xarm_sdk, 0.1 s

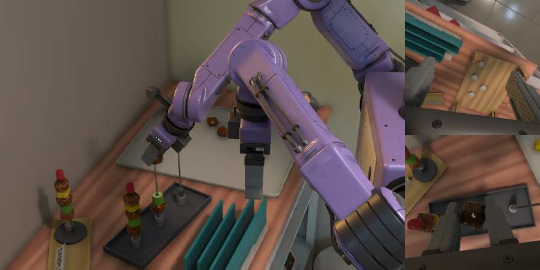R 584 -134 216, 48 -25 -84, -46 -89 0, 33. L 342 165 402, 0 0 -100, 0 100 0, 94. Base. Camera 313 1070 1089, 11 -82 -56, -99 -11 -3
right.set_servo_cartesian([583.8, -133.7, 215.7, 179.7, -32.9, -27.0])
right.set_gripper_position(302)
left.set_servo_cartesian([341.8, 164.9, 402.3, -180.0, 0.0, -179.9])
left.set_gripper_position(850)
base.move(0.0, 0.0, 0.0)

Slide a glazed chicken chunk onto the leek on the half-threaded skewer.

right.set_servo_cartesian([584.0, -133.6, 200.3, 179.7, -32.9, -27.1])
right.set_gripper_position(271)
left.set_servo_cartesian([341.7, 164.8, 402.3, -180.0, 0.0, -179.9])
